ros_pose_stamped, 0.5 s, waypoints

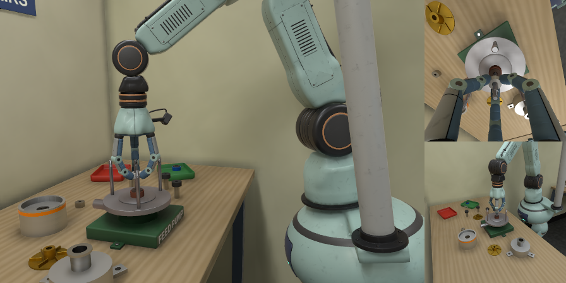R 379 150 135, 0 0 -100, -50 87 0, 17, tips 0 -17 146, 15 8 146, -14 8 146. Base. Camera 26 799 356, 25 -95 -20, -97 -26 0
pose: {position: {x: 0.3793, y: 0.1501, z: 0.1347}, orientation: {x: -0.258, y: 0.966, z: 0.001, w: 0.001}}
gripper: {position: 0.0170}
thumb: {thumb_x: 0.0000, thumb_y: -0.0168, thumb_z: 0.1457}
index: {index_x: 0.0147, index_y: 0.0084, index_z: 0.1455}
middle: {middle_x: -0.0135, middle_y: 0.0079, middle_z: 0.1458}
base: {forward: 0.0000, left: 0.0000, turn_left: 0.000}

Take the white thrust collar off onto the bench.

pose: {position: {x: 0.3803, y: 0.1486, z: 0.1902}, orientation: {x: -0.258, y: 0.966, z: 0.001, w: 0.001}}
gripper: {position: 0.0025}
thumb: {thumb_x: 0.0000, thumb_y: -0.0036, thumb_z: 0.1394}
index: {index_x: -0.0019, index_y: -0.0014, index_z: 0.1356}
middle: {middle_x: 0.0034, middle_y: -0.0025, middle_z: 0.1355}
base: {forward: -0.0002, left: 0.0001, turn_left: 0.000}
